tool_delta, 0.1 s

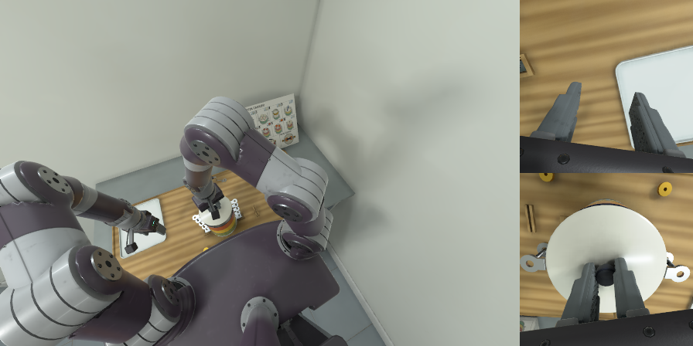R -179 671 260, 0 100 0, -77 0 -64, 21. L -419 728 181, 0 100 0, -100 0 -3, 55. Base. Camera 889, 0 85 53, 100 0 0

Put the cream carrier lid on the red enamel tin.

R499500503500500500490 L500500500 B500500500
